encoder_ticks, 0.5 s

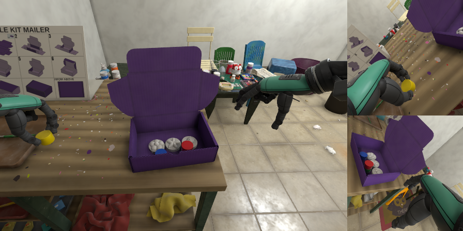R joints 48 57 -13 110 84 -78 -16, 534 -240 928, 8 12 -99, 67 73 14, 88, tips 15 -5 124, 24 98 126, 6 98 125, -10 40 66, -22 39 60. L joints 46 91 -24 126 80 -61 25, 487 310 912, 1 1 -100, -97 24 0, 27, tips 15 -25 125, 24 -66 126, 6 -68 126, -10 -43 56, -22 -42 51. Torso joints 156. Base. Head -2 26. Camera 198 -3 1205, 77 -3 -64, -3 -100 1
2592,2693,1901,3305,3009,1155,1866,88,15,-5,124,24,98,126,6,98,125,-10,40,66,-22,39,60,2566,3085,1774,3480,2957,1350,2332,27,15,-25,125,24,-66,126,6,-68,126,-10,-43,56,-22,-42,51,156,0,0,2048,2030,2341

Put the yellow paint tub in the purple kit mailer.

2593,2693,1902,3305,3010,1154,1867,88,15,-5,125,24,98,126,6,98,125,-10,40,65,-21,39,59,2730,2740,1680,3446,2952,1164,2091,12,16,-34,123,23,-62,125,6,-63,123,-11,-43,57,-22,-42,51,156,0,0,2048,2030,2341
